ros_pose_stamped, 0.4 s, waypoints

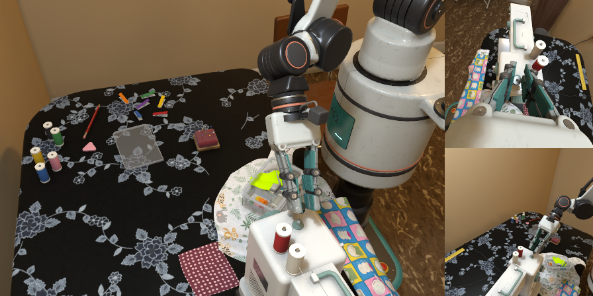R 434 372 344, 5 71 -70, 100 -6 0, 19. Camera 706 794 942, -20 -69 -70, -96 26 1
pose: {position: {x: 0.4342, y: 0.3715, z: 0.3444}, orientation: {x: -0.672, y: -0.631, z: -0.283, w: 0.265}}
gripper: {position: 0.0193}

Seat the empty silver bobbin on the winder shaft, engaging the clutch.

pose: {position: {x: 0.4374, y: 0.3817, z: 0.3426}, orientation: {x: -0.672, y: -0.630, z: -0.284, w: 0.265}}
gripper: {position: 0.0000}
